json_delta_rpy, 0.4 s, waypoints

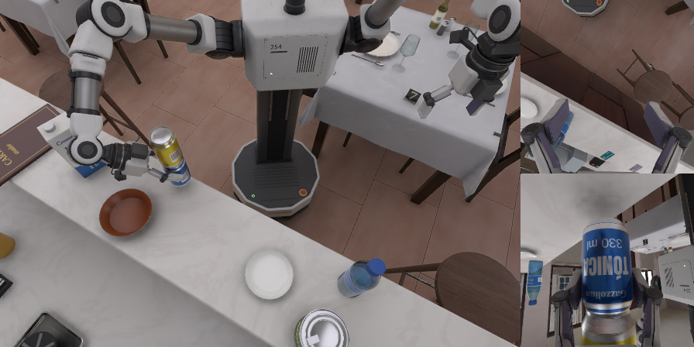R 524 -373 104, -10 81 -58, -99 -12 0, 60. L 563 247 314, 0 0 -100, 0 100 0, 96. Camera 964 -186 818, -49 5 -87, 8 100 1

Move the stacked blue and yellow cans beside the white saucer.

{"right": {"position": {"x": 0.2, "y": 0.0, "z": 4.1}, "rotation": {"roll": -0.3, "pitch": 0.3, "yaw": -0.3}, "grip": 0.53}, "left": {"position": {"x": 0.4, "y": -0.4, "z": -0.4}}}
